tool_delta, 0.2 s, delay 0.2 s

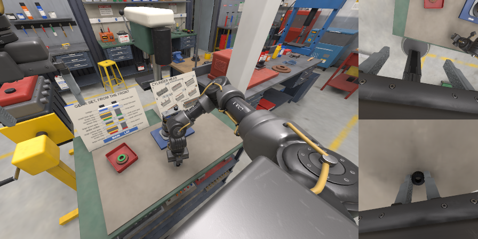R -8 698 376, 0 100 0, 97 0 23, 24. L -277 168 216, 0 100 0, 82 0 57, 110. Base. Head -35 43. Camera 723, 0 68 73, 100 0 0

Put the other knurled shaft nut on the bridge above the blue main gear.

R501500478500500495476 L500500500 B500500500
